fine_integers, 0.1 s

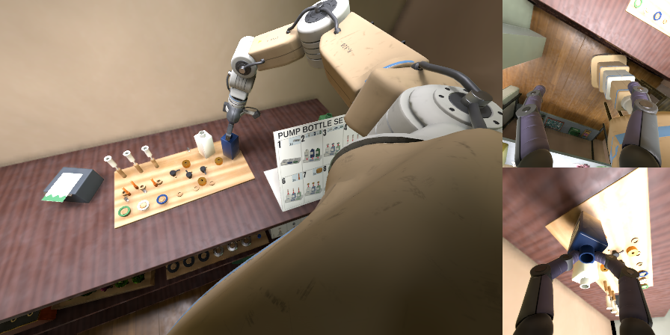R 499 -411 942, 22 15 -97, -56 83 0, 19, tips 0 -17 145, 0 18 146. L 355 311 1280, 0 0 -100, 0 -100 0, 126, tips 0 75 146, 0 -74 147. Base. Head -48 53. Camera 67 -56 1467, 40 -44 -80, -74 -67 0
49882,-41116,94201,-8459,27606,1132,1883,0,-1720,14547,0,1822,14610,35546,31107,128000,-31412,-17,35,12610,0,7455,14602,0,-7403,14656,0,0,0,-8394,9305

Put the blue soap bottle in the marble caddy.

48516,-43270,96766,-7092,27971,955,423,0,-261,13967,0,-312,13712,35554,31164,127988,-31422,-18,15,12610,0,7455,14602,0,-7403,14656,7,0,1,-8394,9302
